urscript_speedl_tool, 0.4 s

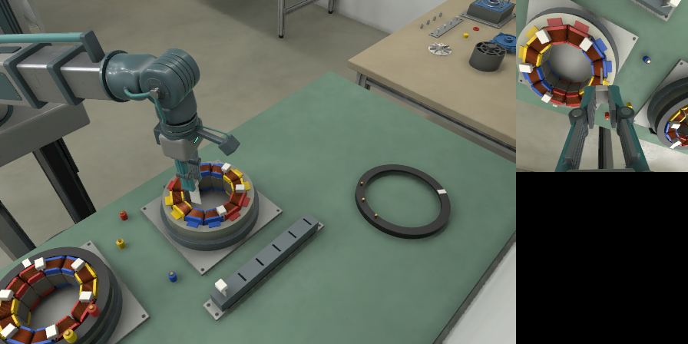R -138 563 515, 0 100 0, -33 0 -94, 15. Base. Camera 767, -1 73 69, 100 1 0

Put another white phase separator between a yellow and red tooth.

speedl(in_tool([-0.142, -0.109, 0.067, -0.01, 0.01, -0.54]), a=5)
rq_move(255)
set_base([0.000, 0.000, 0.000])
